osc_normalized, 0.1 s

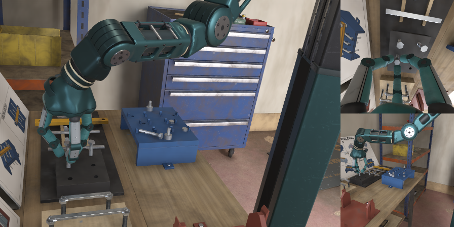R 451 412 71, 0 0 -100, -100 -9 0, 18, tips 0 -18 152, 14 8 153, -15 9 152. Base. Camera 213 987 442, 7 -91 -40, -98 -14 13

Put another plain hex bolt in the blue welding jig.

[0.000, 0.000, 0.000, 0.000, 0.000, 0.000, 0.86, 0.000, 0.012, 0.000, 0.000, 0.000, 0.000, 0.010, -0.006, 0.001, 0.000, 0.000, 0.000]
